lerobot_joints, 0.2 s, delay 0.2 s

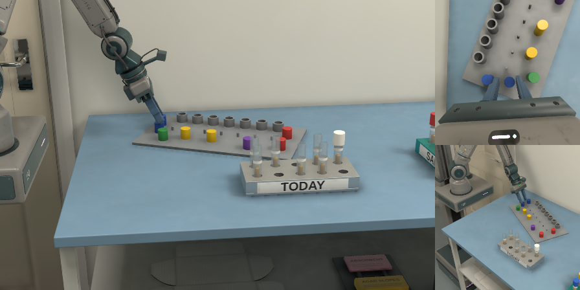R joints -63 30 -32 130 48 3 -14, 464 228 904, 43 4 -90, 7 -100 -2, 36. Torso joints 532. Base. Camera 501 -1449 1492, 7 92 -38, 100 -8 -1
{"j1.pos": -63.3, "j2.pos": 29.6, "j3.pos": -32.4, "j4.pos": 129.9, "j5.pos": 48.3, "j6.pos": 3.1, "j7.pos": -14.0, "grip.pos": 33, "t1.pos": 532.1, "forward.pos": 0.0, "left.pos": 0.0, "turn_left.pos": 0.0}

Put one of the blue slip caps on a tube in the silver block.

{"j1.pos": -53.1, "j2.pos": 31.2, "j3.pos": -21.2, "j4.pos": 130.2, "j5.pos": 48.0, "j6.pos": -2.8, "j7.pos": -15.1, "grip.pos": 33, "t1.pos": 532.1, "forward.pos": 0.1, "left.pos": 0.0, "turn_left.pos": 0.0}
